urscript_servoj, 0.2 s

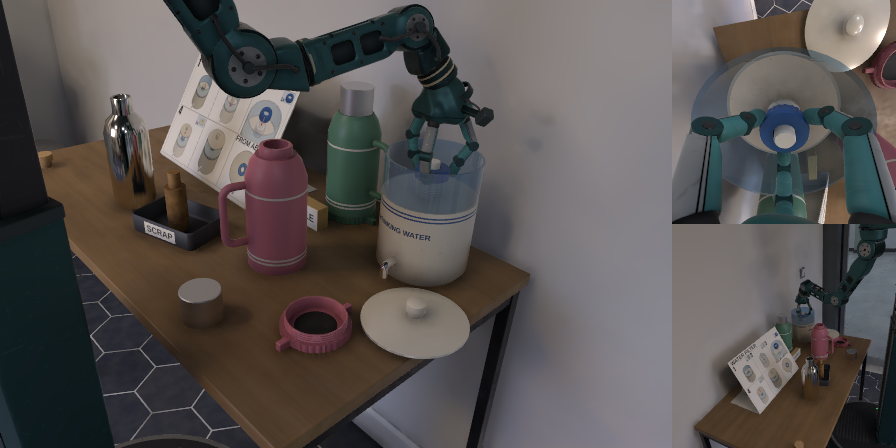R joints 31 25 80 -13 -67 -160, 498 -279 194, -1 0 -100, -65 76 1, 52, tips 0 -33 151, 29 17 152, -30 18 152. Torso joints 814. Base. Camera -331 -646 571, 72 49 -48, 58 -81 4
servoj([0.5430, 0.4316, 1.3961, -0.2246, -1.1714, -2.8002])
rq_move(166)
set_thumb([0.000, -0.033, 0.151])
set_index([0.029, 0.017, 0.152])
set_middle([-0.030, 0.018, 0.152])
set_torso([0.814])
set_base([0.000, 0.000, 0.0000])

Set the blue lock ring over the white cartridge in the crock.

servoj([0.5404, 0.4283, 1.3692, -0.2304, -1.1395, -2.7889])
rq_move(191)
set_thumb([0.000, -0.008, 0.141])
set_index([-0.002, -0.001, 0.135])
set_middle([0.001, -0.001, 0.135])
set_base([0.000, 0.000, 0.0001])
